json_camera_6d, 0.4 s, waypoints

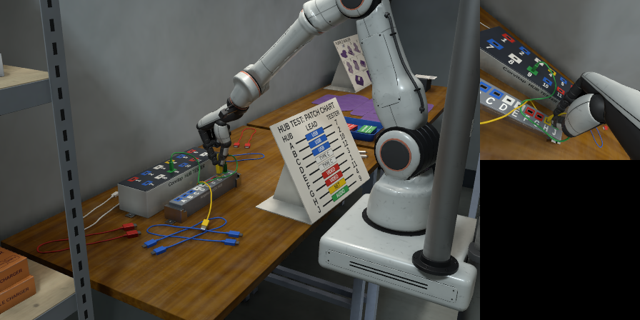R -72 -1 1631, 6 90 43, -80 -21 56, 0, tips 21 51 176, 25 71 178, 9 62 95, -14 59 85, -30 58 77. Base. Camera 1560, 1 -93 -36
{"arm": {"position": [-0.072, -0.001, 1.631], "rotation": [-0.599, 0.383, -0.704, -0.798, -0.214, 0.563], "gripper": 0.000, "thumb": [0.021, 0.051, 0.176], "index": [0.025, 0.071, 0.178], "middle": [0.009, 0.062, 0.095], "ring": [-0.014, 0.059, 0.085], "little": [-0.030, 0.058, 0.077]}, "base": [0.000, 0.000, 0.000]}

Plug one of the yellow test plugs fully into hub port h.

{"arm": {"position": [-0.067, 0.020, 1.636], "rotation": [-0.601, 0.376, -0.705, -0.798, -0.237, 0.554], "gripper": 0.000, "thumb": [0.023, 0.073, 0.169], "index": [0.027, 0.049, 0.169], "middle": [0.009, 0.063, 0.093], "ring": [-0.014, 0.060, 0.082], "little": [-0.030, 0.058, 0.075]}, "base": [0.000, 0.000, 0.000]}
